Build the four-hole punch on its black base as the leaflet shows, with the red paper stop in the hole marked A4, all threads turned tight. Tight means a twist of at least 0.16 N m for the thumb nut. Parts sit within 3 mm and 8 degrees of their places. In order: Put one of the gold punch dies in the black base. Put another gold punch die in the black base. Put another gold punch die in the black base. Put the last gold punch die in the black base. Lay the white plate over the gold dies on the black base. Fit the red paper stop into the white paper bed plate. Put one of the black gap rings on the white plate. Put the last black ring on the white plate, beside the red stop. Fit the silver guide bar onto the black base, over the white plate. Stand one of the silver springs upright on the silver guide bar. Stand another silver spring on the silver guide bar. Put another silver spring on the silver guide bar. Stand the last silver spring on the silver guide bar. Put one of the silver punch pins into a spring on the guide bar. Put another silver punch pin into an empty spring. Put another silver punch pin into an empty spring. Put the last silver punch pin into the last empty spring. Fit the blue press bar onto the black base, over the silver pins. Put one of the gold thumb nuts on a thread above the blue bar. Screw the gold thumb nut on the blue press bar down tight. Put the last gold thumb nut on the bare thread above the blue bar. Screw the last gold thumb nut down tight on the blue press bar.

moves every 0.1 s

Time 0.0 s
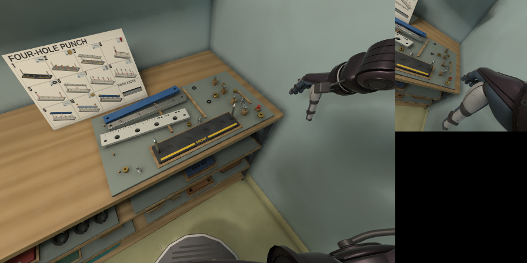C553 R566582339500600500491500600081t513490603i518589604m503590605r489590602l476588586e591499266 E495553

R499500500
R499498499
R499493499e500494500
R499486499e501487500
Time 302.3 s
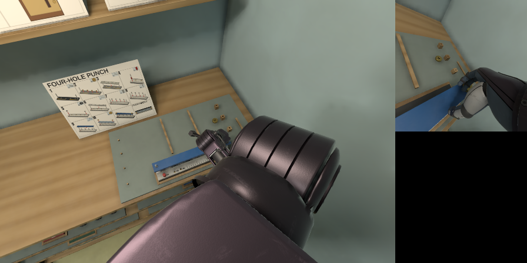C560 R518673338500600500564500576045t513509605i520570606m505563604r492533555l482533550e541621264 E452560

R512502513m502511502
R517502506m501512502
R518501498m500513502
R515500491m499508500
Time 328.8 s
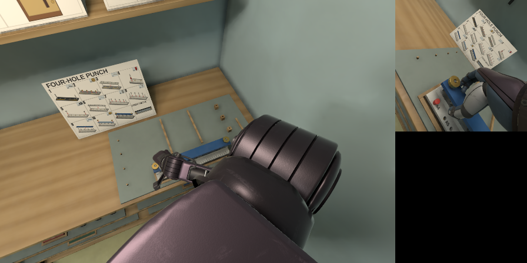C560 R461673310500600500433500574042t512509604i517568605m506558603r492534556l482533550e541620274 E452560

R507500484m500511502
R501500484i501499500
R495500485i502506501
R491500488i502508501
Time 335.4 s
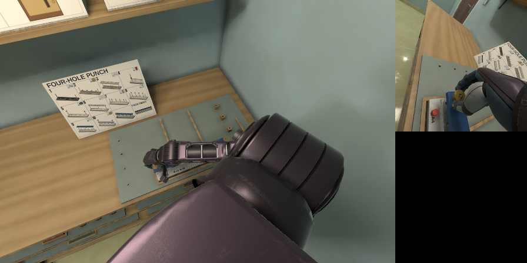C560 R452674310500600499404500529021t511522604i520553605m507557606r491536547l482535543e540613302 E452560

hold
hold
R501499501t505514497i499494499m498491497
Rt499500500i499500500m500499500
R500498501t500498500i500502500m500502500
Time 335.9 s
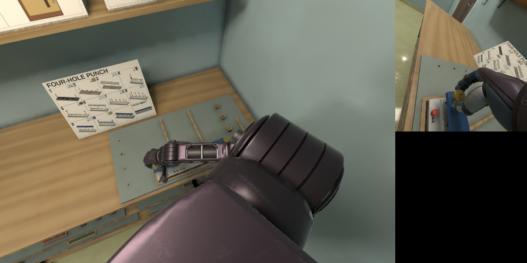C560 R453674311500600499405500530023t511521604i521554606m507559606r491536547l482535543e540614301 E452560

R500496500t500496500i500504500m501504500
R501490497t501490500i500511500m500509499r500500501l500500501
R503484491t502490500i500513499m499510499r500498505l501498504
R506475482t502493500i499510499m498505499r500499504l500499503e511497500
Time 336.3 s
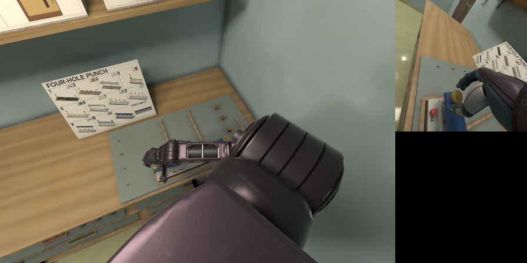C560 R453670309500600500405500530040t511513604i520564605m507567605r491535548l482535544e541613301 E452560

R509469474t501498500i499504500r501498504l501498504e514497497
R510468472i500500501r500500504l500500503e514497495
R509472474i500499500e511499493
R507480480i500499500l500500501e507499495
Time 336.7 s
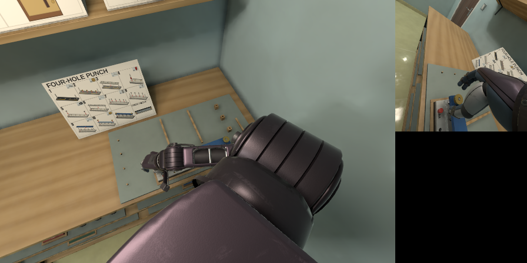C560 R457658300500600500405500530045t512510604i520568606m505568605r491534554l482534548e546612299 E452560

R504487487r500500502l501499502
R502494493
hold
hold
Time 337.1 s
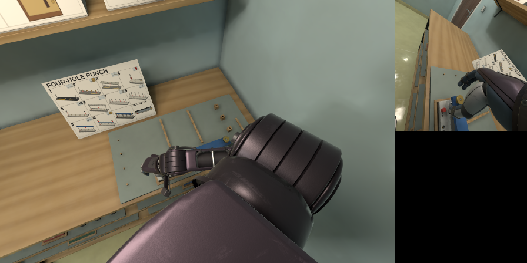C560 R458655297500600500405500530045t512511604i520568605m505568605r491534555l482533550e547612298 E452560

hold
hold
hold
hold
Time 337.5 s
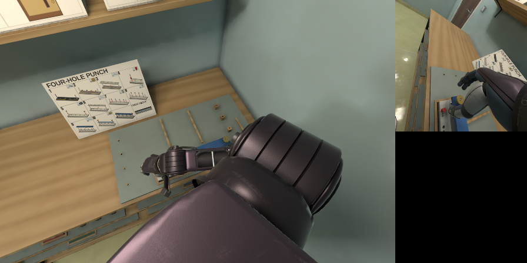C560 R458655297500600499405500530045t512511604i520568605m505568605r491534556l482533550e547612298 E452560

hold
hold
hold
hold
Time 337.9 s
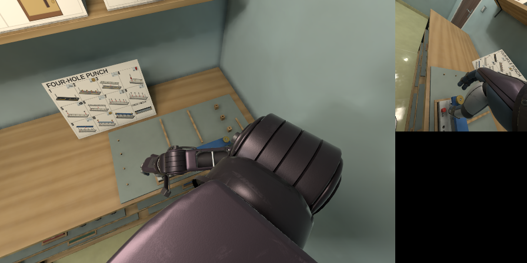C560 R458655297500600499405500530045t512511604i520568605m505568605r491534556l482533550e547612298 E452560

done
